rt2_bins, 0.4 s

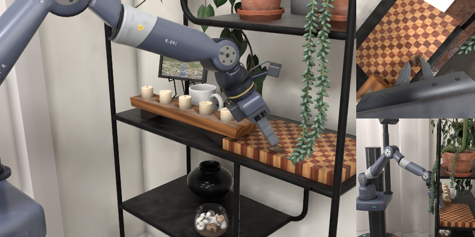R 360 628 64, 30 44 -85, 82 -57 -1, 28. Camera 945 -189 438, -70 64 -32, 68 73 -3

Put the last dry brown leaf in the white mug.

0 133 133 120 129 127 130 190
